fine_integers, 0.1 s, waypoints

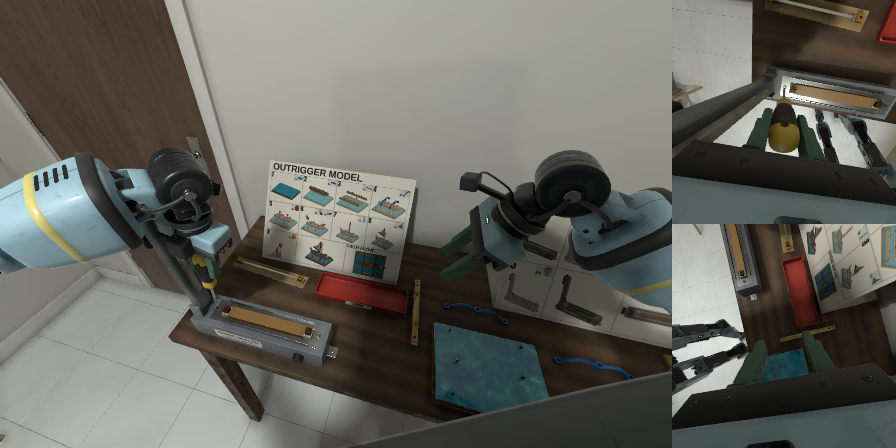R 391 -275 271, 22 41 -89, 89 -46 0, 50. L 493 175 231, 7 14 -99, -51 -85 -16, 33. Base. Head -10 41. Camera 109 -15 641, 74 -14 -66, -18 -98 0
39061,-27516,27078,-24240,-14676,-6022,5046,49273,17516,23067,-28768,7924,-408,3272,0,0,0,-1818,7153

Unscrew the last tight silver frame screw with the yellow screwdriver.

39067,-27535,27046,-24143,-14733,-6084,5046,49503,17563,23092,-22609,19562,566,0,-8,16,-1,-1936,7013
